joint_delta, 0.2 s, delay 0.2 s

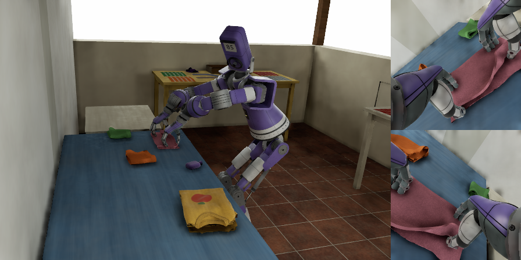R joints 91 33 -71 101 39 -79 61, 565 -80 822, -8 0 -100, 100 5 -8, 50, tips 15 14 124, 21 79 125, 4 80 125, -13 80 121. L joints 125 35 -116 110 50 -60 88, 529 86 823, -8 1 -100, -99 6 8, 51, tips 15 -14 124, 21 -80 126, 4 -80 125, -13 -80 121. Torso joints 373. Base. Camera 946 1940 1560, -27 -91 -32, -96 27 5

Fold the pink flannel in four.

R500501501500500501499503t500501500i500503500m500502501r500500500 L498499499497501501499502t500500500i500500500m501498501r500500500 B500500500
